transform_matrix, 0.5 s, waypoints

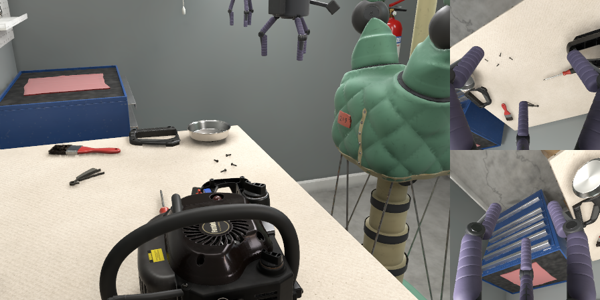R 377 -463 361, 2 -1 -100, 1 100 -1, 64. L 469 157 338, 0 0 -100, 0 100 0, 102. Camera 895 1092 504, -26 -89 -36, -96 28 -1
right matrix: -1.000 0.011 0.021 0.377 0.010 1.000 -0.008 -0.463 -0.021 -0.008 -1.000 0.361; gripper: 0.064
left matrix: -1.000 0.000 -0.001 0.469 0.000 1.000 0.001 0.157 0.001 0.001 -1.000 0.338; gripper: 0.102

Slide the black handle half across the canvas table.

right matrix: -0.993 0.057 0.107 0.551 0.052 0.997 -0.050 -0.414 -0.109 -0.044 -0.993 0.240; gripper: 0.062
left matrix: -1.000 0.000 -0.001 0.469 0.000 1.000 0.001 0.156 0.001 0.001 -1.000 0.338
